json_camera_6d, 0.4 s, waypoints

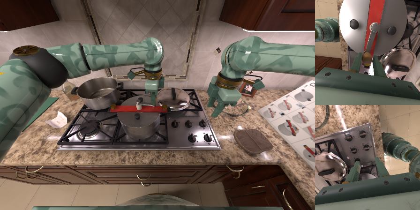R 223 18 425, 0 71 71, 0 71 -71, 44. L -18 -28 502, 0 71 70, 10 -70 71, 31. Base. Head 0 45. Camera 597, 0 -71 -71
{"right": {"position": [0.223, 0.018, 0.425], "rotation": [1.000, 0.000, -0.003, -0.002, 0.707, -0.708], "gripper": 0.044}, "left": {"position": [-0.018, -0.028, 0.502], "rotation": [-0.995, -0.069, 0.067, 0.096, -0.702, 0.706], "gripper": 0.031}, "base": [0.000, 0.000, 0.000], "head": [0.001, 0.785]}

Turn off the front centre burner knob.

{"right": {"position": [0.223, 0.018, 0.425], "rotation": [1.000, 0.001, -0.003, -0.002, 0.707, -0.708], "gripper": 0.044}, "left": {"position": [-0.017, -0.032, 0.507], "rotation": [-1.000, -0.009, 0.005, 0.010, -0.709, 0.705], "gripper": 0.050}, "base": [0.000, 0.000, 0.000], "head": [0.002, 0.785]}
